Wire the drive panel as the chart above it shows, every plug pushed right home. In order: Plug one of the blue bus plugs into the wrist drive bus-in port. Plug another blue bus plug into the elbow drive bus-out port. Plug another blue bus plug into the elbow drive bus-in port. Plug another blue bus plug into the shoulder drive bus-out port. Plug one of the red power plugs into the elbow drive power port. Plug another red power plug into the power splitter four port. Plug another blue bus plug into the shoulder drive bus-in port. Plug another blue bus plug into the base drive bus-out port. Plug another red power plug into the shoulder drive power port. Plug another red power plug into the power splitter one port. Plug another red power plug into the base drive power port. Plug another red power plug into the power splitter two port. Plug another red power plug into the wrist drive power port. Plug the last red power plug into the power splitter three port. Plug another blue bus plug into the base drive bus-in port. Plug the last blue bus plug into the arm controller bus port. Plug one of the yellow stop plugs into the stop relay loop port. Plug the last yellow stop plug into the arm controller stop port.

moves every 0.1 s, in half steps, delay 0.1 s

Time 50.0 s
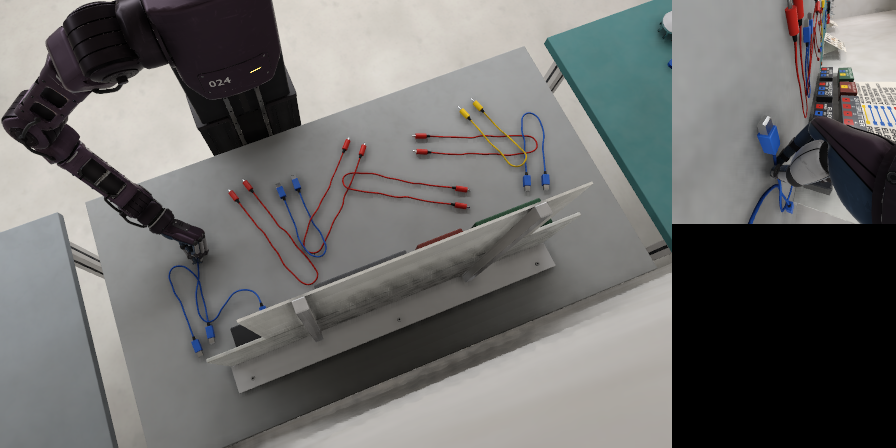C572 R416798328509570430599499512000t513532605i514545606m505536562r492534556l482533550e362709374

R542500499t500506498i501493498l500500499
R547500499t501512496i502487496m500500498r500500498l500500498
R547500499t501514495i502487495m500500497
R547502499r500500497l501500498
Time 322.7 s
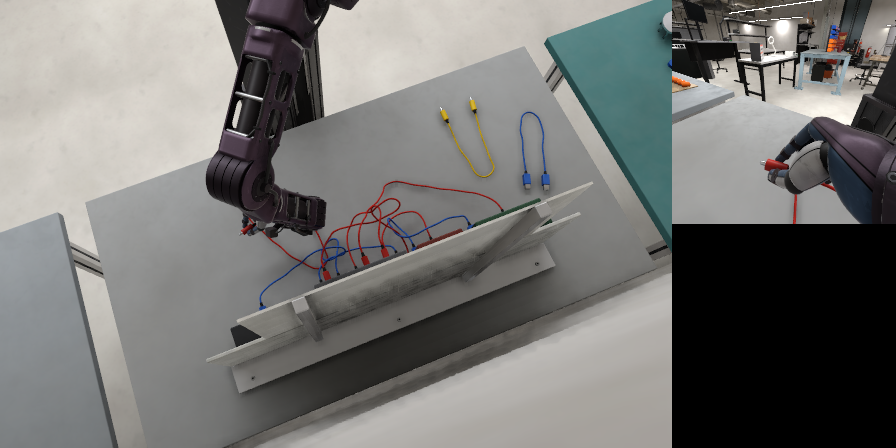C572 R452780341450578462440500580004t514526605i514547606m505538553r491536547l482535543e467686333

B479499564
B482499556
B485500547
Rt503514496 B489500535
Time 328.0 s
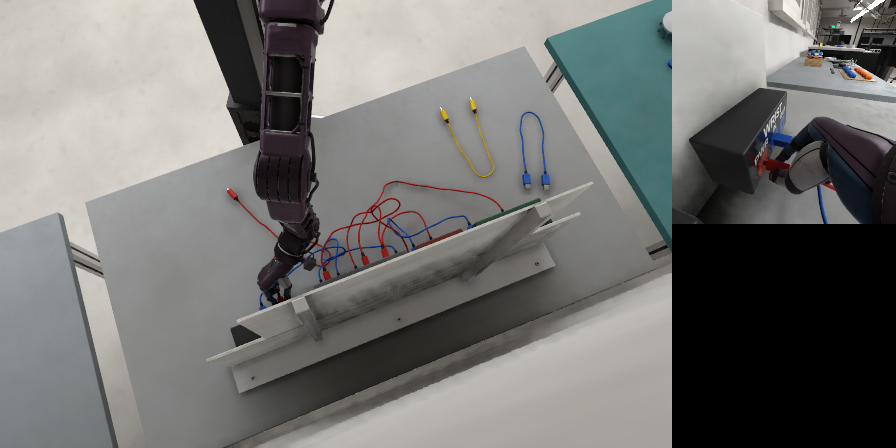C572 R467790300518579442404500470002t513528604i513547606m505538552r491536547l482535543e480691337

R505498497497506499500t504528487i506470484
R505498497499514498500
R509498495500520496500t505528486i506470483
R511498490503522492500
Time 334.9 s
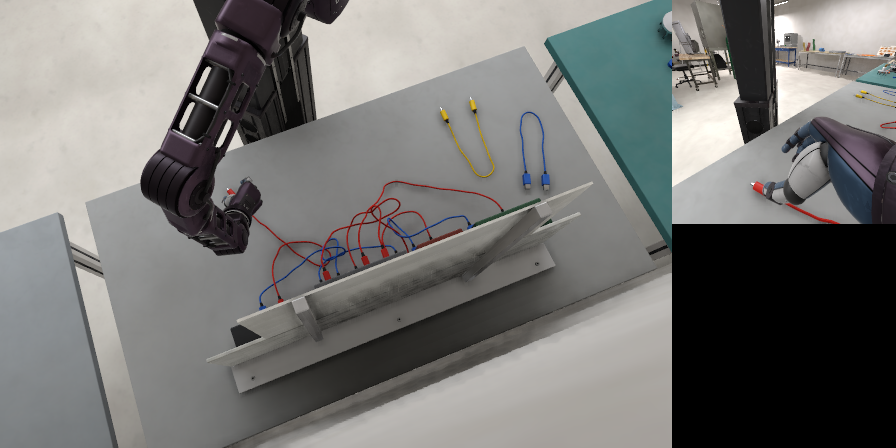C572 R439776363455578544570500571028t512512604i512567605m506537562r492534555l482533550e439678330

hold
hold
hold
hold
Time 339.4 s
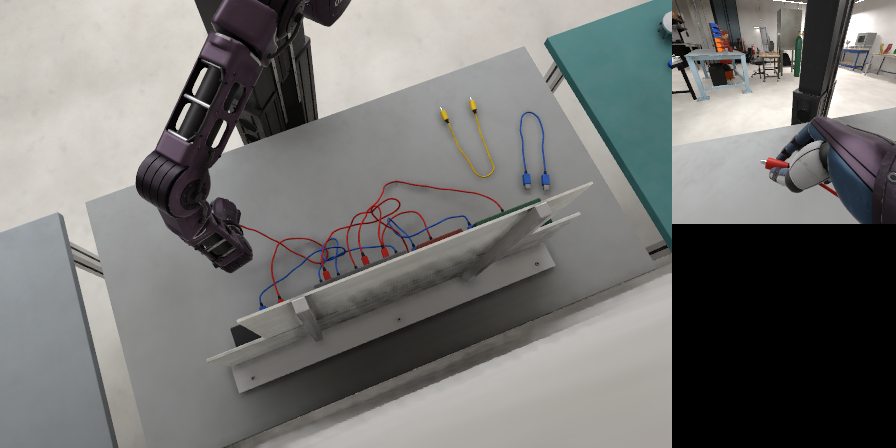C572 R424773345438578508513500599001t513529604i513549606m506537554r492535548l482534543e440676328

R478482471500440500500r500501499
R489490483498450501500
R495494494499462503500t502519492i504480491
R500496500499474503500t501512496i502487495
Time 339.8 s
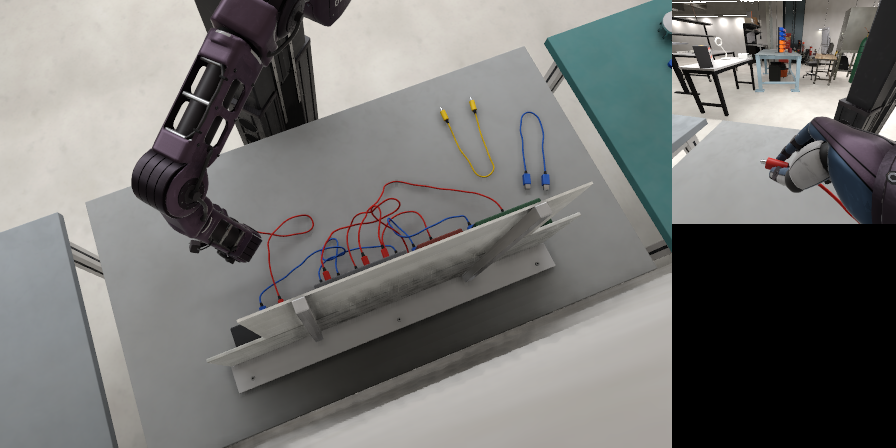C572 R420770338440578484474500597002t513529604i513549606m506538552r492536547l482535543e440674327

R501498502500488500500
hold
R501500502500500500500
hold
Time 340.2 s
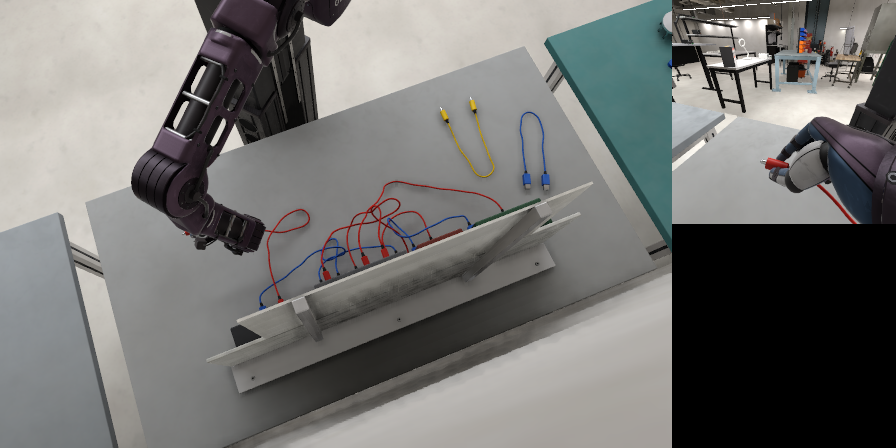C572 R419770338441578479466500594003t513528604i513549606m506538552r492536547l482535543e440674327

hold
hold
B501503502
R503498501 B505512509
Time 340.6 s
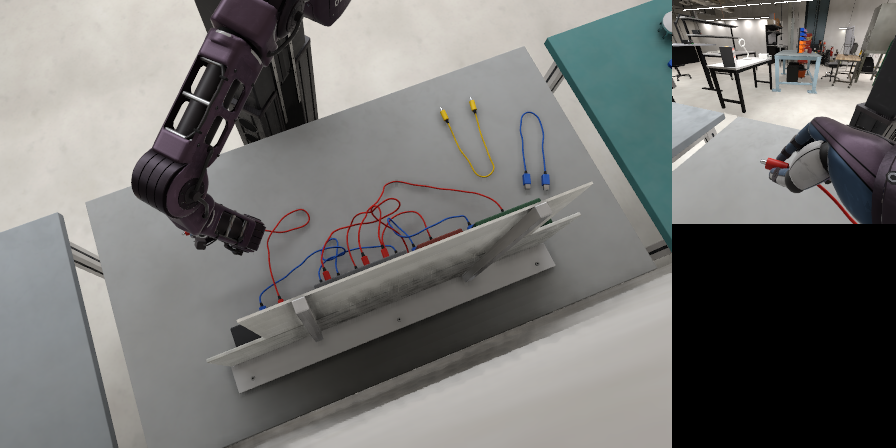C572 R420770338441578478466500594003t513528604i513549606m506538552r492536547l482535543e440674328

B510523519
B515534528
B518544535
B521551540
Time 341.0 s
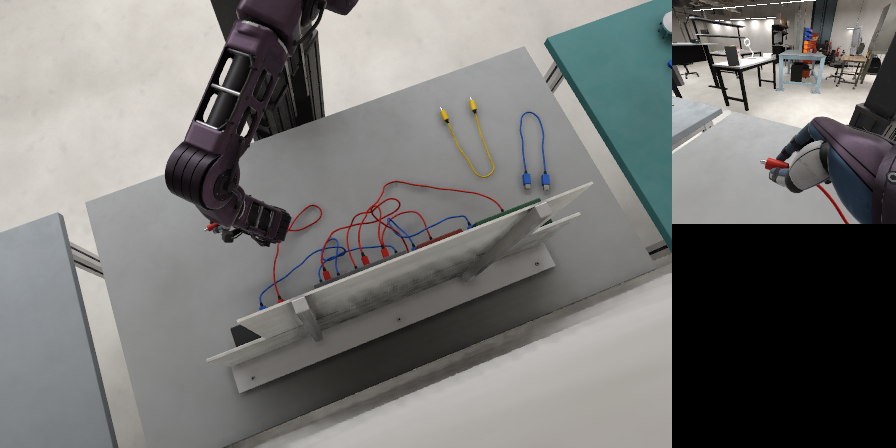C572 R439770343443578474459500591003t513528604i513549606m506538552r492536547l482535543e461673334

B523556545
B524559547
B523559547
B522556545
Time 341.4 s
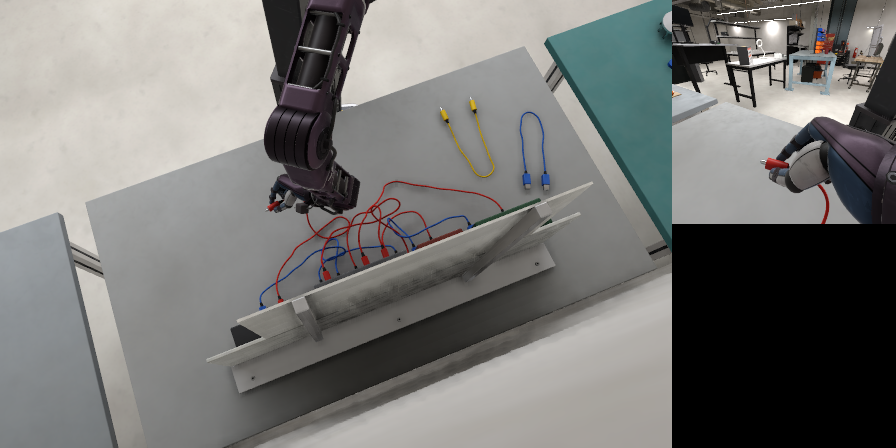C572 R474770356447578466447500585003t513528604i513549606m506538552r492536547l482535543e496674350

B521551541
B518545536
B514536528
B510525520
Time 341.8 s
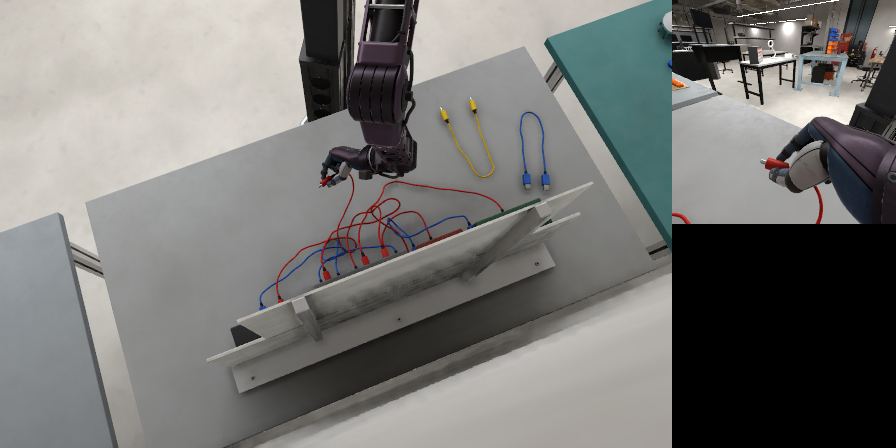C572 R499769370451578461438500578003t513528604i513549606m506538552r492536547l482535543e521674366

B506513511
hold
hold
hold
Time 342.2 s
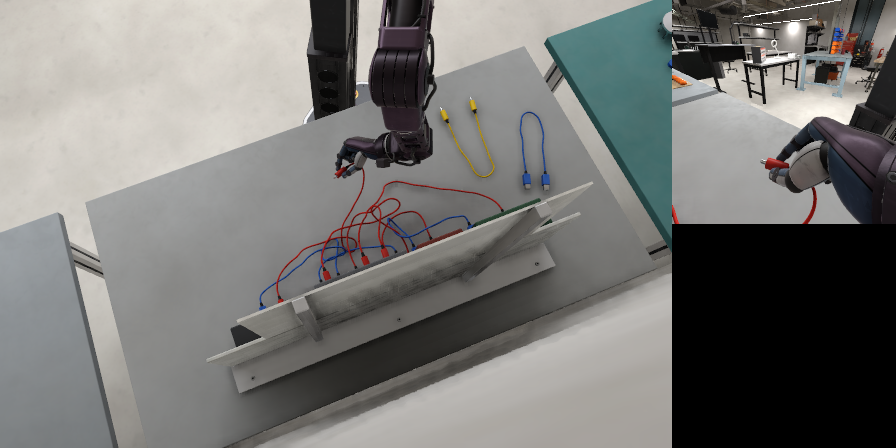C572 R503770372452578460436500577003t513528604i513549606m506538552r492536547l482535543e526674369

hold
Rt502514496
hold
hold
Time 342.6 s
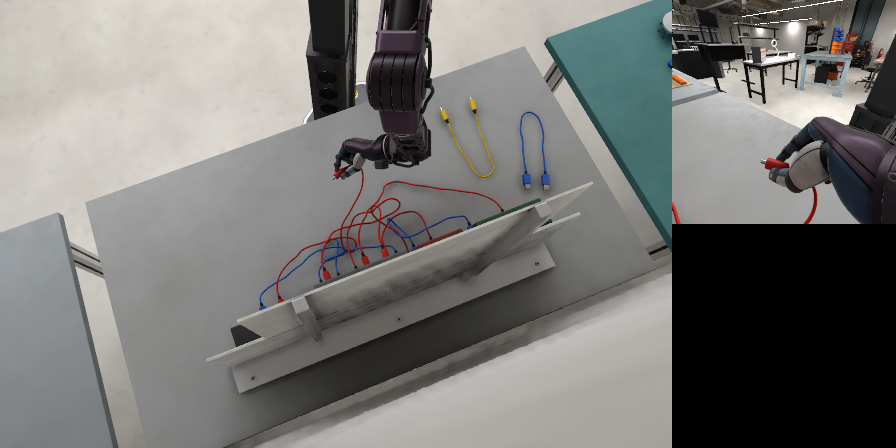C572 R503770372452578460436500577003t513528605i513549606m506538552r492536547l482535543e526674369

hold
hold
hold
hold
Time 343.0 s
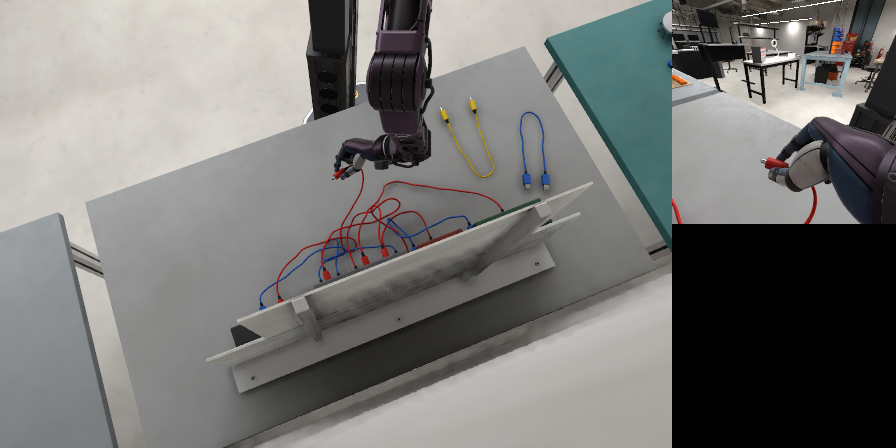C572 R503770372452578460436500577003t514528605i513549606m506538552r492536547l482535543e526674369

hold
hold
R500498500500484500500
R495496496500468500500
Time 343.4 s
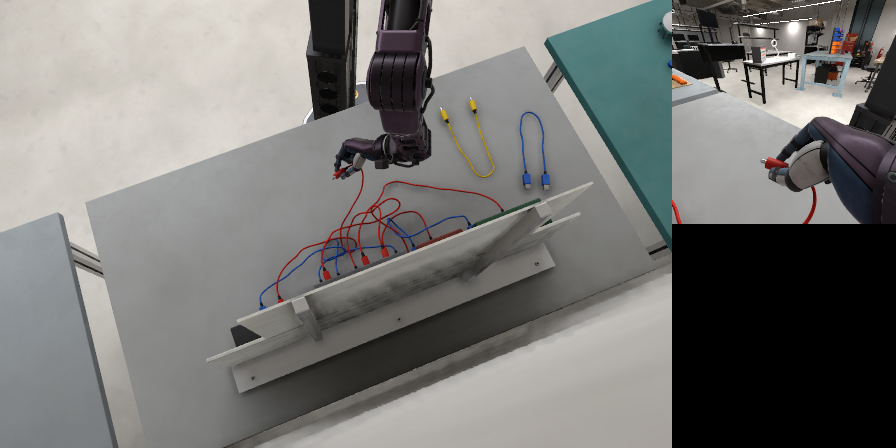C572 R503770372452578459436500577003t514528605i513549606m506538552r492536547l482535543e526674369

R490488485500450500500
R485480467498438501500t501513496i502488496
R480474447498430501500
R478470430498426501500i502487495
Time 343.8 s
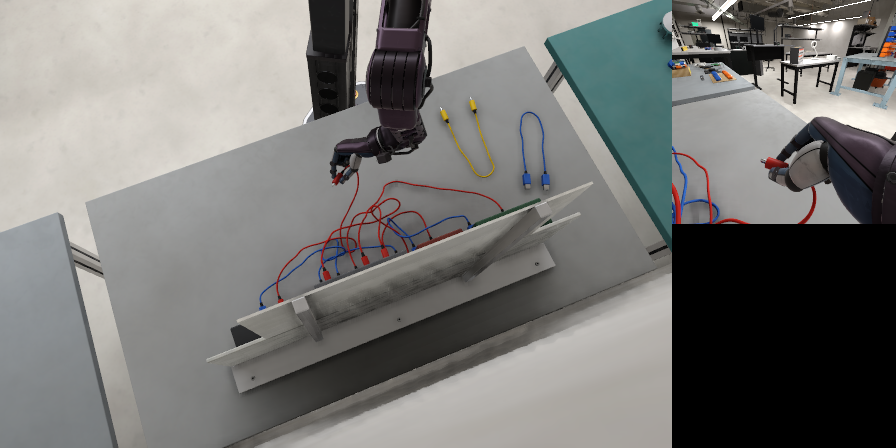C572 R500767365473578443410500544003t514528605i513549606m506538552r492536547l482535543e525671368

R476468413500428500500t502516495i503484494
R479470401500428500500t502518493i504482492
R487474390498430501500t502520492i504480491
R496480386498436501500t502522491i501477489
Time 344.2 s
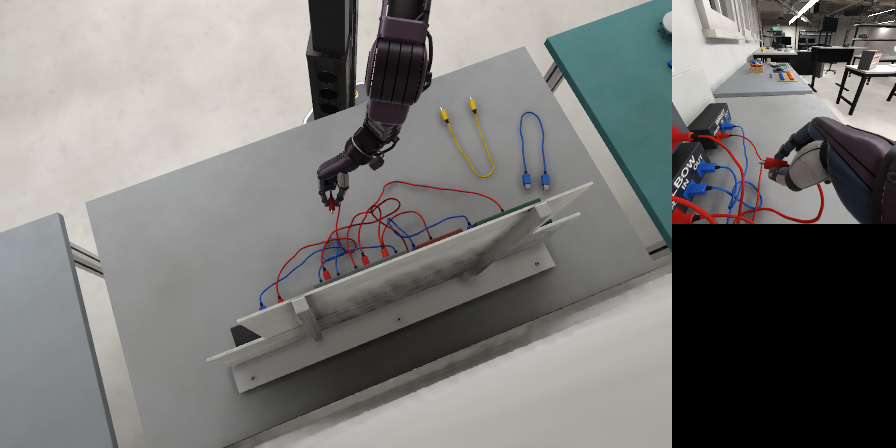C572 R497762348499577437400501502001t513529605i521548606m506538552r492536547l482535543e524665367

R506492389500448500500t506523490i496477488
R515502398500464500500t511523490i502477489
R519508418500480500500t511524489
R521508440i504478489
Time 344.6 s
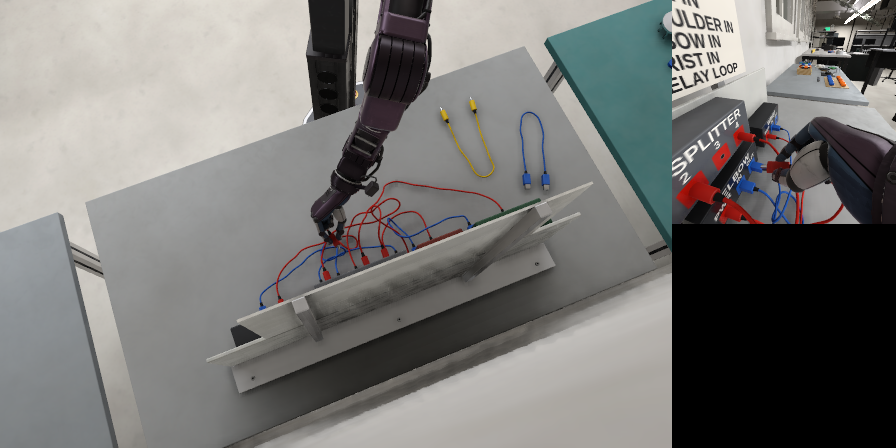C572 R499761325519578440405500470002t512529605i513548606m506538552r492536547l482535543e524664367

R515506468
Rt502520491i504480491
Rt499513496i502486495
Rt497510497i502488496
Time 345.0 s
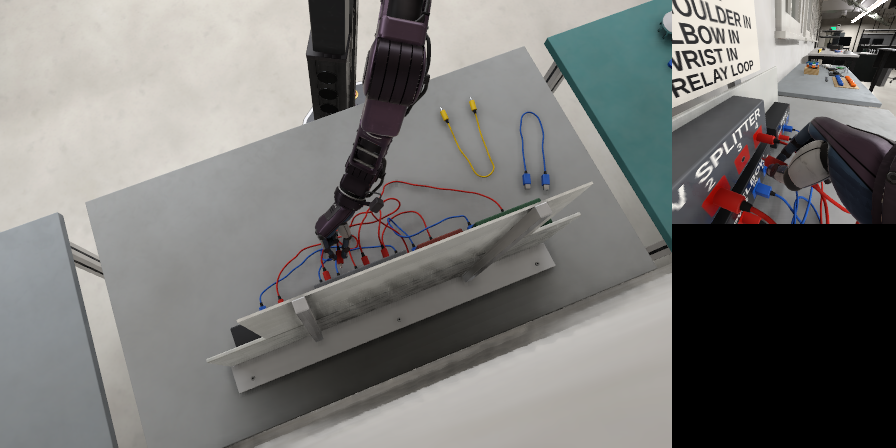C572 R501762321520577440405501469001t518529604i513549606m506538552r492536547l482535543e524666368

hold
R501498502
Rt500512496
hold
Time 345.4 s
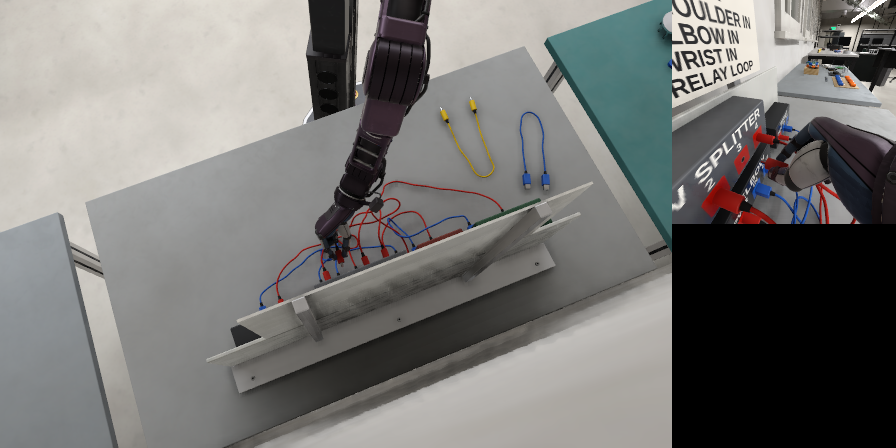C572 R501762321520577440405501469002t515528605i513549606m506538552r492536547l482535543e524666368

hold
R506498495497494499500
R512500487495488498500
R514500484495488498500
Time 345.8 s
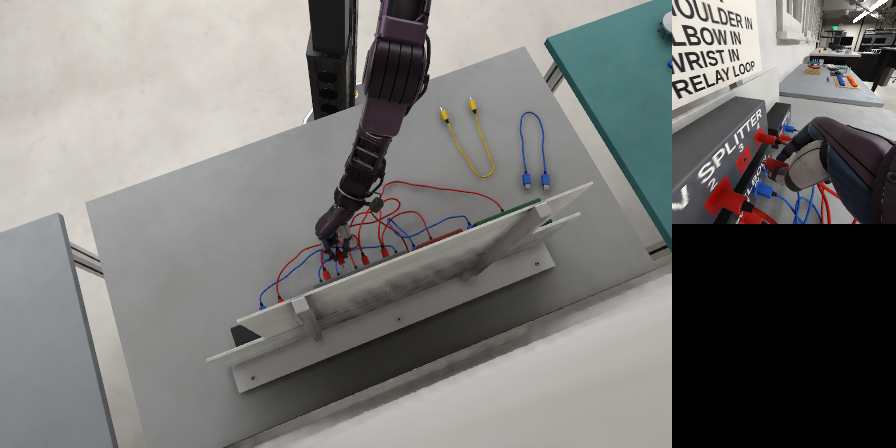C572 R502762320523576439406501466002t515528605i513549606m506538552r492536547l482535543e523666368

R511498483496492500500
R509498487497496499500
R507498492
R506498495
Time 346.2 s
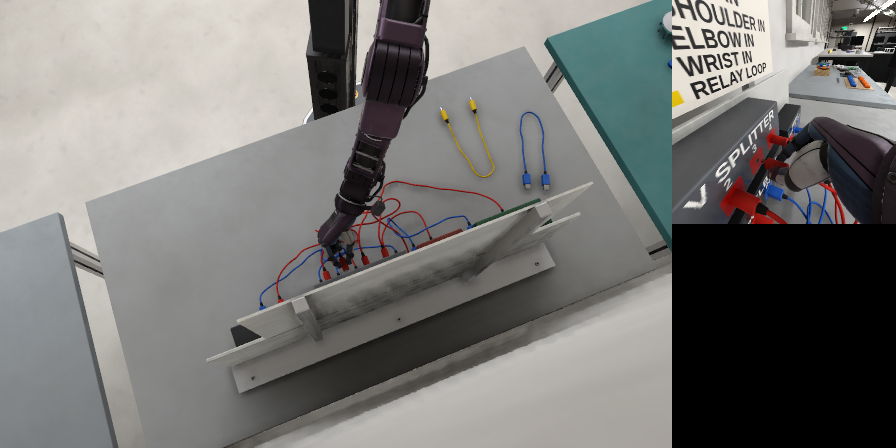C572 R503762316525575439407500462002t515528605i513549606m506538552r492536547l482535543e523667368

R504498495
R504498495
R504500495
R506498495500506500500
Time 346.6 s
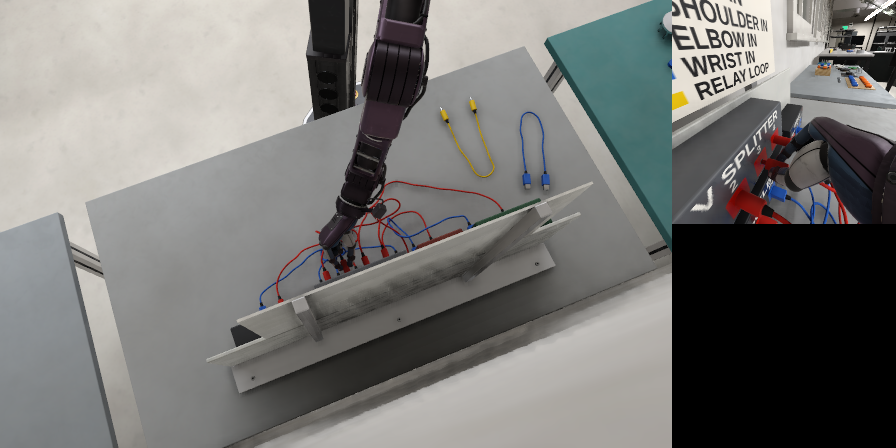C572 R504762315525575439407500462002t514529605i513549606m506538552r492536547l482535543e523667368

R508498494500510500500
Rt501514495i503486494
R505500497498504501500t502516494i503483493
Rt502518493i503481492
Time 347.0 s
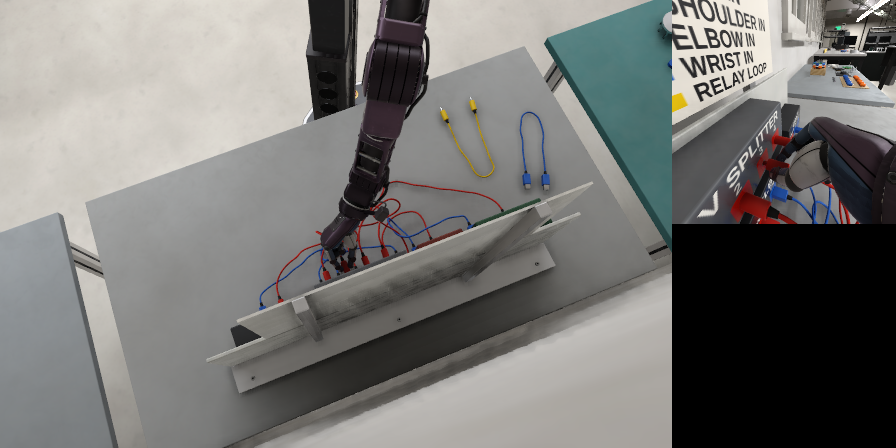C572 R504762315522575438406500467002t513529604i514549606m506538552r492536547l482535543e523668368

Rt503520492i503479491
Rt504522490i504477489
Rt504522490i501475487
Ri503475488
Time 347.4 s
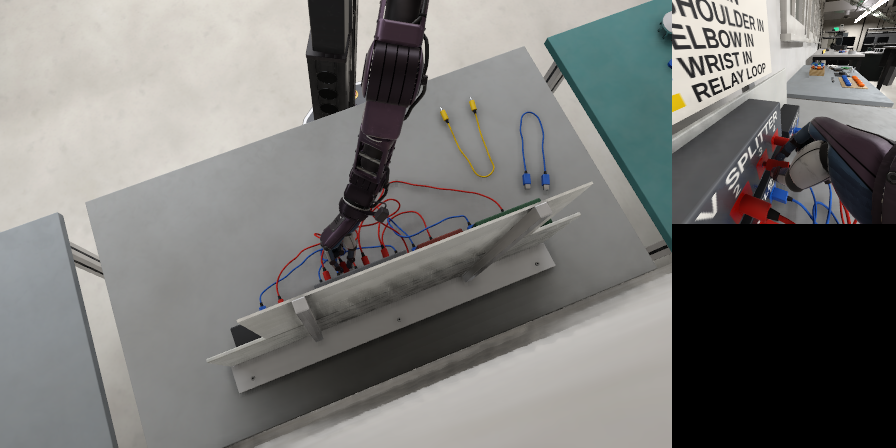C572 R504762314522575437406500467001t512530604i513549606m506538552r492536547l482535543e523668368

Ri505476488
R504498500
hold
R504498500500502500500t506526488i506473486
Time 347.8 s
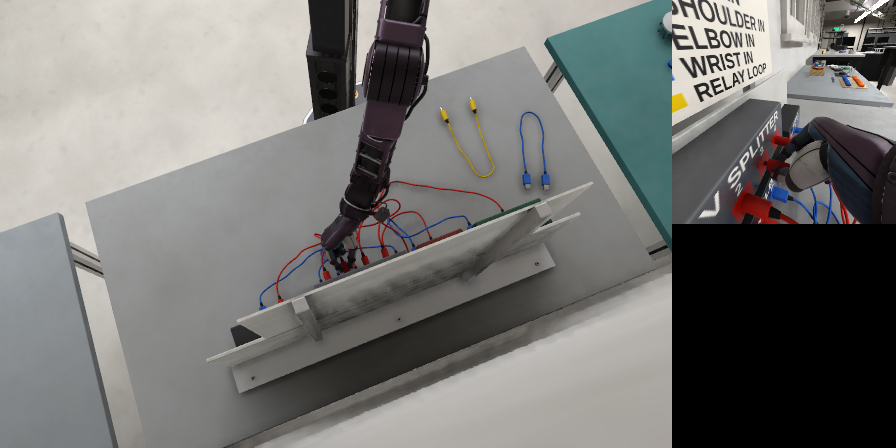C572 R504762314522575437406500467001t512530604i513549606m506538552r492536547l482535543e524668368

R506498499500510500500t506527487i506472485
R508496498501516497500
R511496495503522492500t505528486
R511496490503522489500
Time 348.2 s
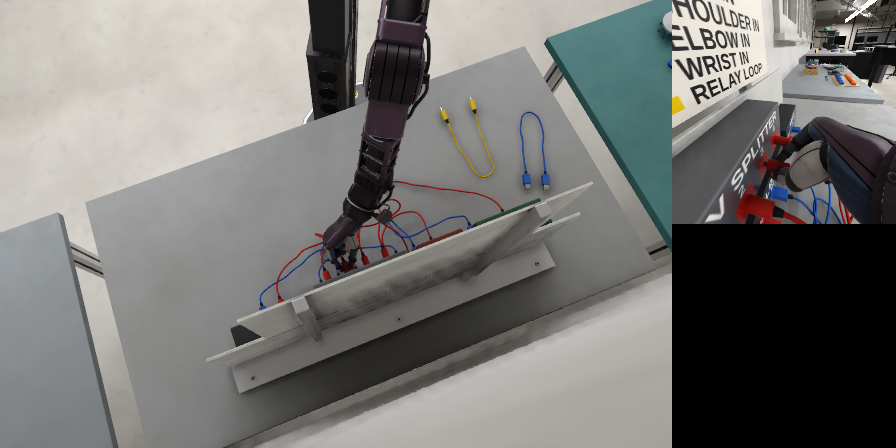C572 R505762314518575436403502476001t512530604i513549606m506538552r492536547l482535543e524667368

R512498487503520489500
R512498485503518489500
R513498482503518487500t508527487
R514498479503514489500
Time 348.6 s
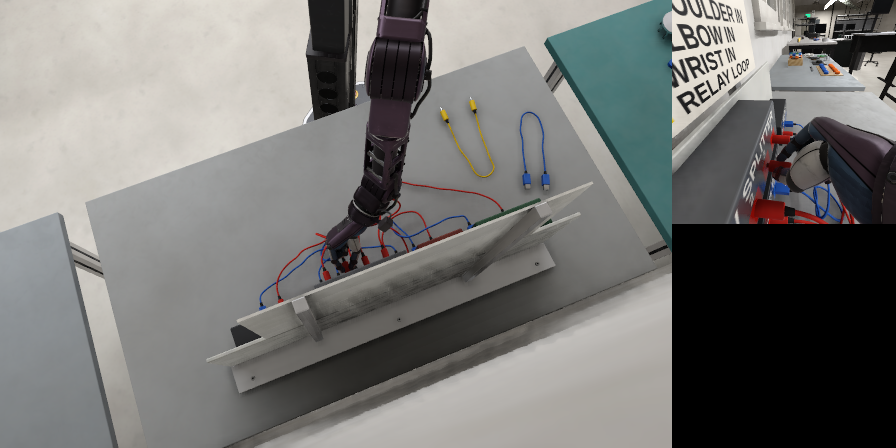C572 R505762313515576436401510490000t509531603i513549606m506538552r492536547l482535543e525666367

R514500479503510492500
R513500482t511526487
R514500484
R510500488497494504500
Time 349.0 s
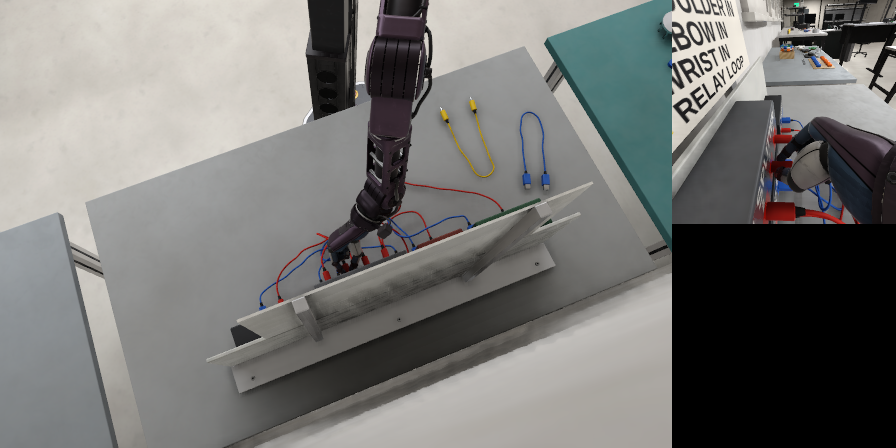C572 R506762312514576437401514494000t508533603i513550606m506538552r492536547l482535543e525666367

R505502497494486510500
R501502502494478514500t514524488
R501502506494478514500
R501500506497484511500
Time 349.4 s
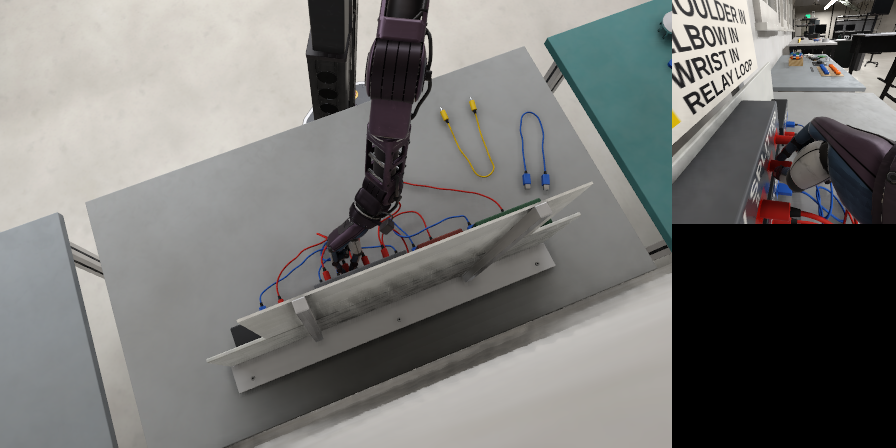C572 R505762313515575436402505483000t511532603i513550606m506538552r492536547l482535543e525667367

hold
R502498504
hold
hold
